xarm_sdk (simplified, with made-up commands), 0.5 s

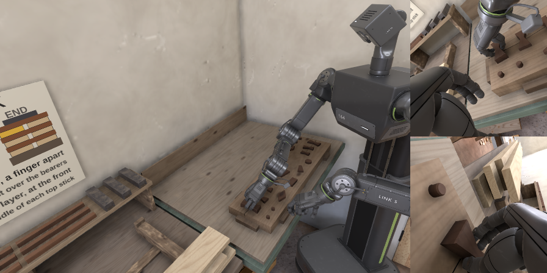R 575 -4 75, 27 -34 -90, 81 58 3, 16, tips 13 24 105, 21 52 106, 5 53 105, -9 36 47, -18 35 43. L 459 176 155, 4 -3 -100, -82 57 -5, 50, tips 13 -8 104, 20 -70 105, 6 -71 106, -8 -34 55, -18 -33 50. Base. Camera 884 708 837, -18 -86 -47, -96 27 -11
right.set_servo_cartesian([575.0, -4.0, 75.2, 178.4, 25.8, 125.1])
right.set_gripper_position(167)
right.move_thumb(12.6, 24.3, 105.0)
right.move_index(20.7, 52.0, 106.1)
right.move_middle(5.2, 53.4, 105.1)
right.move_ring(-8.6, 36.4, 46.9)
right.move_little(-18.4, 35.3, 42.8)
left.set_servo_cartesian([459.0, 175.7, 154.8, -177.2, -0.4, -125.1])
left.set_gripper_position(522)
left.move_thumb(12.8, -8.2, 104.3)
left.move_index(20.3, -70.0, 105.1)
left.move_middle(5.6, -70.6, 105.5)
left.move_ring(-8.2, -34.1, 55.3)
left.move_little(-18.0, -32.8, 49.7)
base.move(0.0, 0.0, 0.0)

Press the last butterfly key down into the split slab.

right.set_servo_cartesian([583.3, 0.0, 97.3, 177.7, 19.7, 124.8])
right.set_gripper_position(522)
right.move_thumb(12.5, 7.6, 103.9)
right.move_index(20.0, 70.6, 104.9)
right.move_middle(5.2, 70.7, 105.0)
right.move_ring(-8.5, 34.9, 51.0)
right.move_little(-18.5, 33.9, 46.6)
left.set_servo_cartesian([458.6, 175.6, 155.0, -177.2, -0.3, -125.1])
left.set_gripper_position(523)
left.move_thumb(12.1, -8.8, 104.5)
left.move_index(20.3, -69.7, 105.1)
left.move_middle(5.6, -70.1, 105.5)
left.move_ring(-8.2, -34.3, 55.4)
left.move_little(-17.9, -32.8, 49.7)
base.move(-0.1, -0.1, 0.0)
